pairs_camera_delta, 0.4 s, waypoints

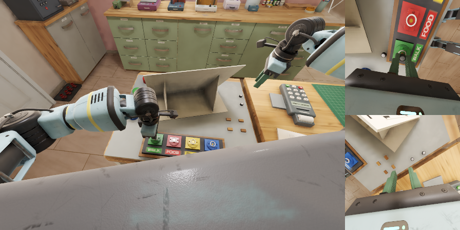R 374 -144 571, -12 53 84, 47 -71 52, 32. L -78 83 563, 1 58 81, -10 81 -58, 17. Base. Head -9 54. Camera 598, 0 -59 -81

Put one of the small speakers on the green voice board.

R: position x=+25 y=+51 z=+143 rotation rx=-4.0 ry=+9.9 rz=+2.4 | L: position x=+0 y=+0 z=+0 grip=-8 | base forward=+0 left=+0 turn_left=+0.0
